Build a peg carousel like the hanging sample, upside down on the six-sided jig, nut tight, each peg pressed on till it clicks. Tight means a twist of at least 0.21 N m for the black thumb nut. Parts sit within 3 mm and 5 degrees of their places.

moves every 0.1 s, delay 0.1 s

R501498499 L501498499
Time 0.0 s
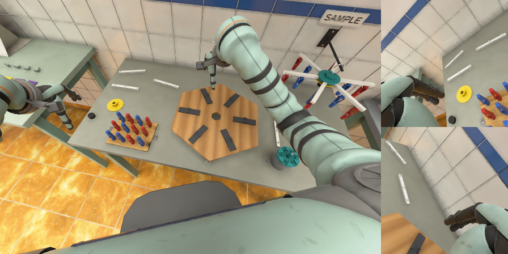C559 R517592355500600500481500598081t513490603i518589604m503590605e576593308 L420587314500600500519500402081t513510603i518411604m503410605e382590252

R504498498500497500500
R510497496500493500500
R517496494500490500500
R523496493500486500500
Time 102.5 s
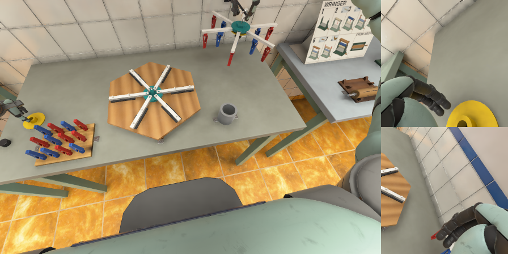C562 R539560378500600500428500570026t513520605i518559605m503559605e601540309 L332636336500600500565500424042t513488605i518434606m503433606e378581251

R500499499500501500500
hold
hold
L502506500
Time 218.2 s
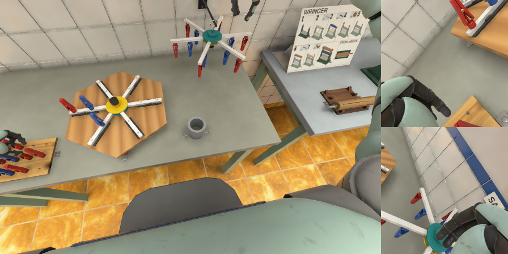C562 R539560378500600500429500570026t513520605i518559605m503559605e601540310 L361624296500600500518500402013t513478604i513443605m506463562e379588202

L501514500e506510503
L501509499
hold
L501499499
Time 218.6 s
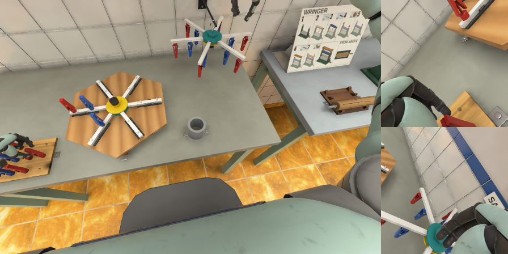C562 R539560378500600500429500570026t513520605i518559605m503559605e601540310 L361630296500600500518500402013t513478604i513443605m506463562e381591202

Lt500498500i500502500
Lt500495500i500504500
hold
Lt500496500i500504500
Lt500496500i500504500
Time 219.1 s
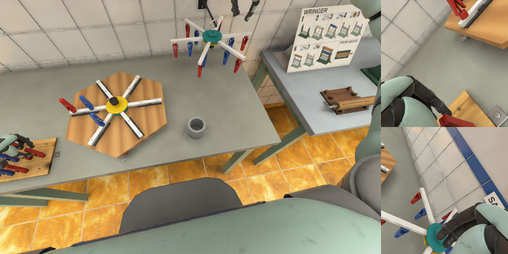C562 R539560379500600500429500570026t513520605i518559605m503559605e601540310 L361630296500600500518500402007t513474604i513446605m506463562e381591202

Lt500496500i501504500
Lt500496500i501504500
Lt500499500i500501500
Lt500495498i500506498
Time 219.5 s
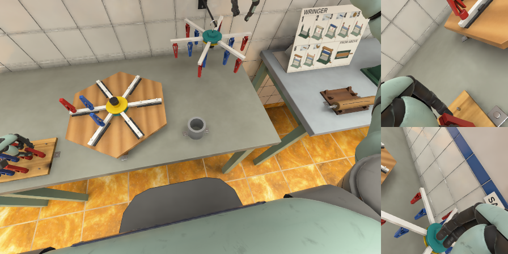C562 R539560379500600500429500570026t513520605i518559605m503559605e601540310 L361630296500600500518500402003t513471605i513449606m506463562e381591202

Lt501489496i502511496m500500497
Lt501486495i502513495
hold
Li502513495m500500497
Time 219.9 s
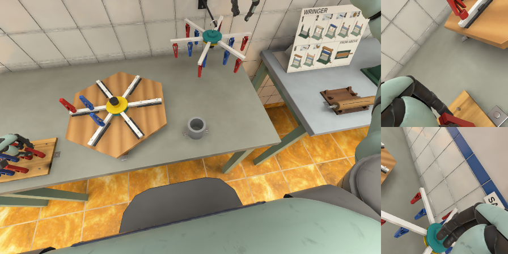C562 R539560379500600500429500570026t513520605i518559605m503559605e601540310 L361630296500600500518500402001t513470604i513451605m506463559e381591202

hold
Lm500500497
L501497499
L501491499500502500500m500500498
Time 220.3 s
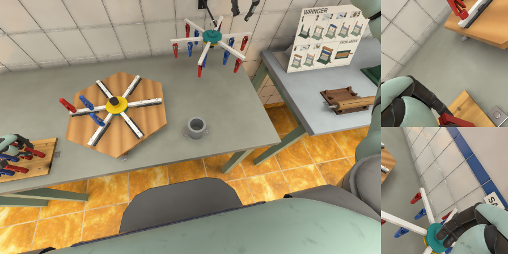C562 R539560379500600500429500570026t513520605i518559605m503559605e601540310 L361630296500600500518500402001t513470604i513451605m506463556e381591202

L502485500500505500500
L507484500500510500500m500500498
L512486501500515500500
L515488501500518500500
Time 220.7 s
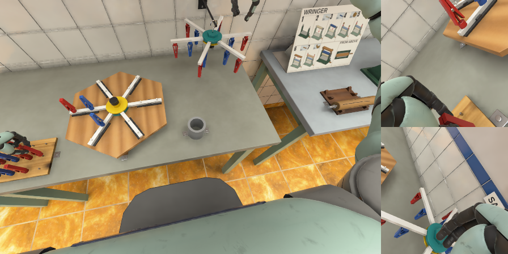C562 R539560379500600500429500570026t513520605i518559605m503559605e601540310 L363625296500600500507500400001t513470604i513451605m506463554e378587202

L516489501500518499500
L517489502500518499500
L517490502501519500500e497498508
L517491502501519500500e497499509
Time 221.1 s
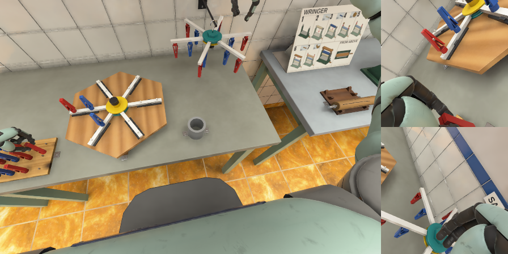C562 R539560379500600500429500570026t513520605i518559605m503559605e601540310 L370621297500600500478500402001t513470604i513451605m506463554e376584204

L517491501500518499500e496497510
L518491501500518499500
L518491502500519500500
L517491502500519500500
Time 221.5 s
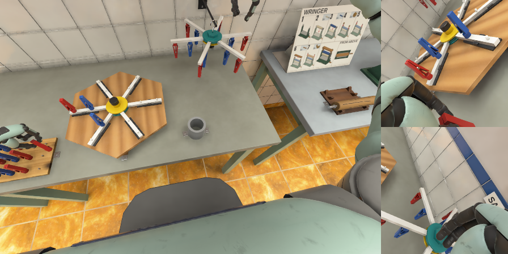C562 R539560379500600500429500570026t513520605i518559605m503559605e601540310 L378618298500600501451501413001t513470604i513451605m506463554e374582208

L517492501500518499500
L518492501500518499500
L518491502500519499500
L518492502500519499500t502487495m500499499
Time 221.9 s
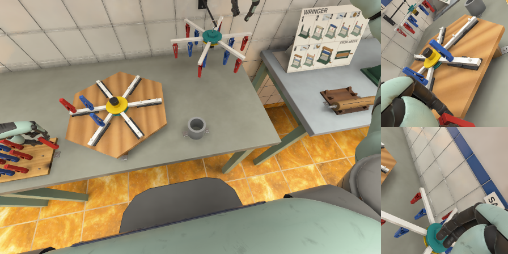C562 R539560378500600500429500570026t513520605i518559605m503559605e601540310 L386614300501600501428501430001t513470604i513451605m506463554e372580214

L518493502500518500500
L518492501501518500500
L518492501501518499500e499500519
L517493502500518499500e500500521
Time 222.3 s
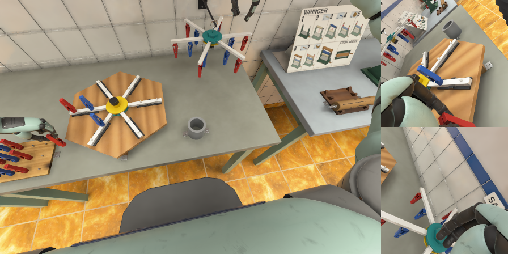C562 R539560378500600500429500570026t513520605i518559605m503559605e601540310 L393611301501600501412502453001t513470604i513451605m506462553e371579221

L518493502500519500500e500499522
L518492502500519500500
L518493501500518499500
L518493501500518499500
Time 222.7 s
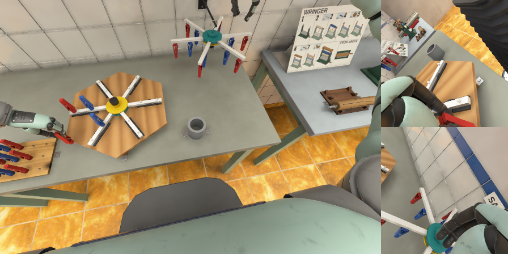C562 R539560378500600500429500570026t513520605i518559605m503559605e601540310 L401609302502600501402502481001t513470604i513451605m506462553e371578230

L518494502500518500500
L518494502500518500500
L519494502500518499500
L518495501500517499500
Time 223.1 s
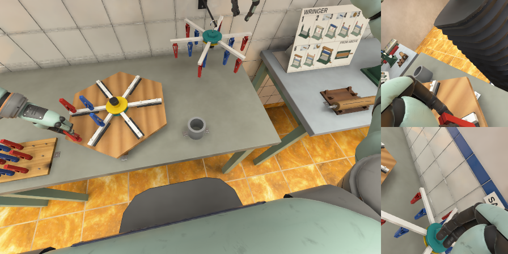C562 R539560378500600500429500570026t513520605i518559605m503559605e601540309 L409607303502600500400502509001t513470604i513451605m506462553e372576239

L515496501500515500500
L511498501500512500500
L507500500500508499500
L504500499
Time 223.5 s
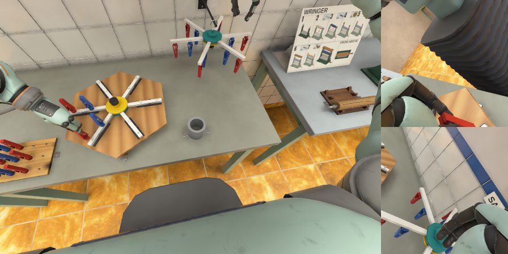C562 R539560378500600500429500570026t513520605i518559605m503559605e601540309 L415606304502600499405503530001t513470604i513451605m506462553e373576246

hold
hold
L499500499500499499500
L498502500499499498500
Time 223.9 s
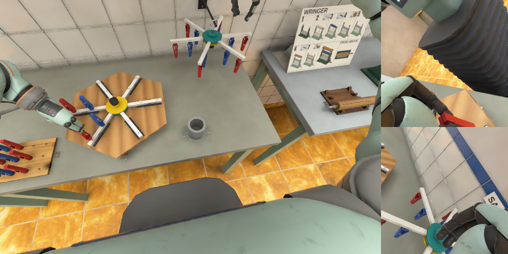C562 R539560378500600500429500570026t513520605i518559605m503559605e601540309 L416607304503600499405503531001t513470604i513451605m506462553e373576246

L499502500
L500502499
L500504499
L500506499
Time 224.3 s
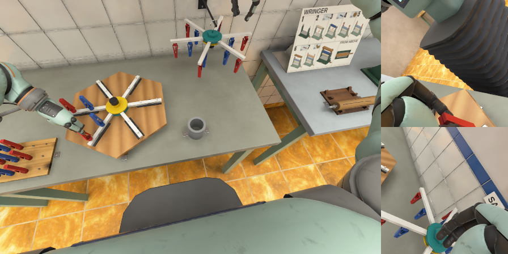C562 R539560378500600500429500570026t513520605i518559605m503559605e601540309 L415608304505600498405505531001t513470604i513451605m506462553e374577245

L500508498
L500509499t503488496
L500508499
hold
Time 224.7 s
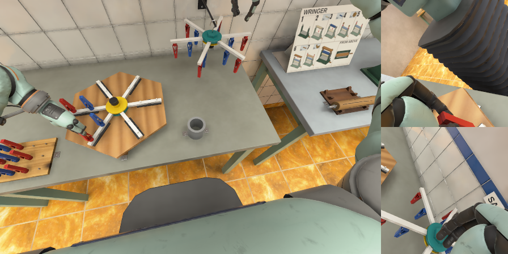C562 R539560379500600500429500570026t513520605i518559605m503559605e600540310 L415611304505600498405505531001t514470604i513451605m506462553e374579246

hold
hold
L500500499t501491498i501510497
L500498499t500497499i500503499
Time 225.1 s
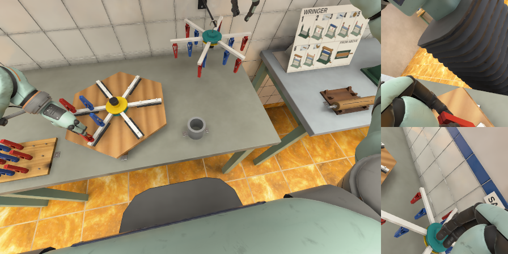C562 R539560378500600500429500570026t513520605i518559605m503559605e601540310 L415611304505600498405505531001t514470604i513451605m506462553e374579246

L499498499t500500499i500499500
Lt500501500i500499500
Lt500502500i500499500
Li500499500
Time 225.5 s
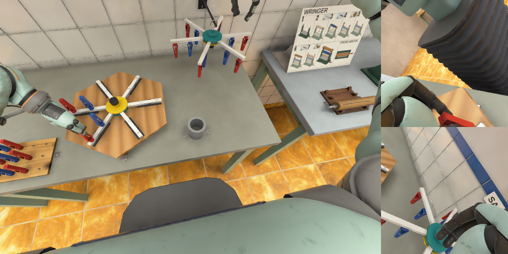C562 R539560378500600500429500570026t513520605i518559605m503559605e601540309 L415611304505600498405505531004t513472604i513448605m506462553e374578245

hold
L501497499t500501500i500499500e502504502
L500491499500498500500t500504500i500496500m500500502
L499484499500495500500t500505500m500501506
L496480498500489500500m500501504
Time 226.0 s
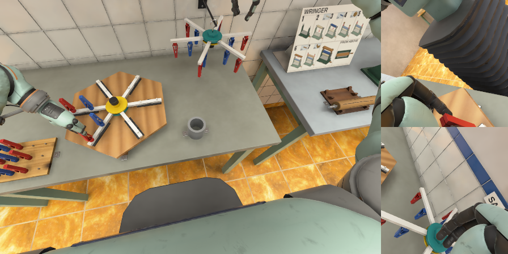C562 R539560378500600500429500570026t513520605i518559605m503559605e601540309 L415608304505600498404505528008t513474604i513446605m506462554e374577245

L491480497500484500500i500498500m499501506
L486484496500482500500
L481489496500482500500t500501501m500501503
L478493496500482501500t499501501m500500502
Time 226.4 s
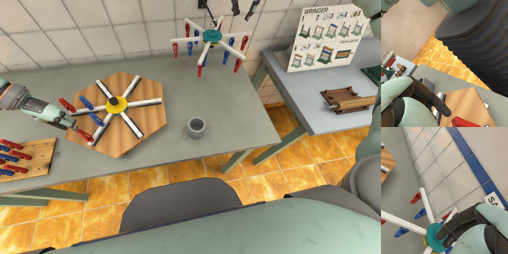C562 R539560378500600500429500570026t513520605i518559605m503559605e601540309 L410601303505600500400505504012t513477604i513443605m505463560e370573237

L477497495500482501500
L477500495500482501500
L478501495500482500500m500500501e500503480
L478502496500482500500
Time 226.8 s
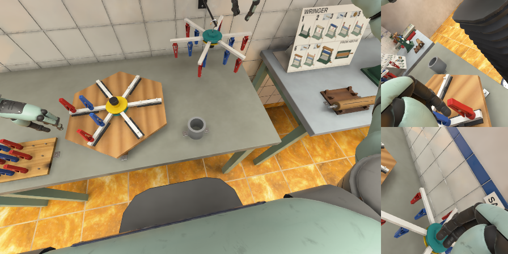C562 R539560378500600500429500570026t513520605i518559605m503559605e601540309 L400600301504600501403504476013t513478605i513443605m505463562e369572226

L478504496500482501500
L478505495500481501500
L478505495500481501500
L479506496500482501500
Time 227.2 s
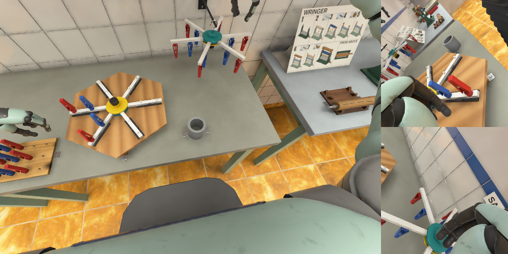C562 R539560378500600500429500570026t513520605i518559605m503559605e601540310 L389603300504600502414504449013t512478605i513443605m505464562e369573218

L479507496500482501500
L479507495499482501500
L480507495499482501500
L480508496500482501500
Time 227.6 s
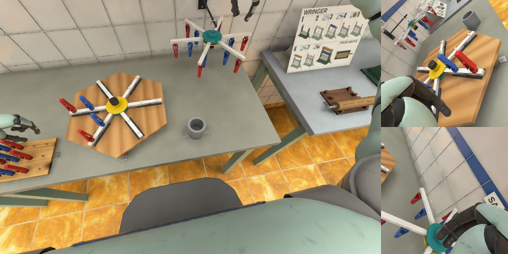C562 R539560379500600500429500570026t513520605i518559605m503559605e601540310 L379606298502600502431503427013t512478605i513443605m505464562e370574211

L479508496500482501500e504507489
L479508496500481501500e504507491
L480508496499481501500e504505491
L481508496499482501500
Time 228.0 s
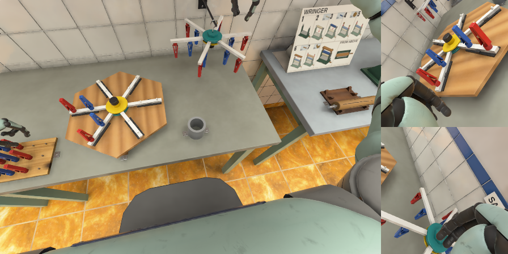C562 R539560378500600500429500570026t513520605i518559605m503559605e601540310 L370610297501600502455502411013t512478605i513443605m505464562e372576206

L480509495500482501500
L480509496500482501500
L481509496500482501500
L481510496499482501500
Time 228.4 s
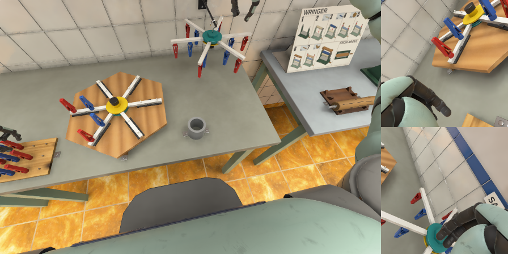C562 R539560379500600500429500570026t513520605i518559605m503559605e601540310 L360615296500600501482501402013t512478605i513443605m505464562e373578203

L481510496499482500500
L483510496500483500500
L485509497500484501500
L490507498500488501500
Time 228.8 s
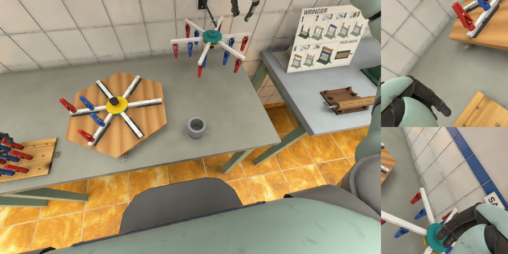C562 R539560379500600500429500570026t513520605i518559605m503559605e601540310 L352621294501600500509500400013t512478605i513443605m505464562e374580202

L495505498500493501500
L498502499
L500499499500499500500
hold
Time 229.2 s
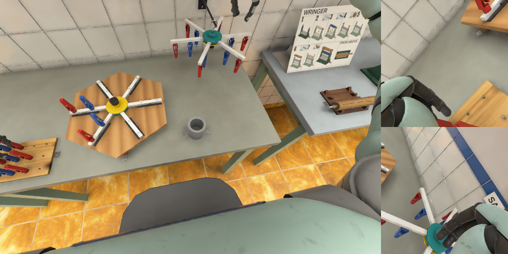C562 R539560379500600500429500570026t513520605i518559605m503559605e601540310 L349623294500600500518500402013t512478605i513443605m505464562e375580201

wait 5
L501498500
hold
L501498499
hold
L501503499
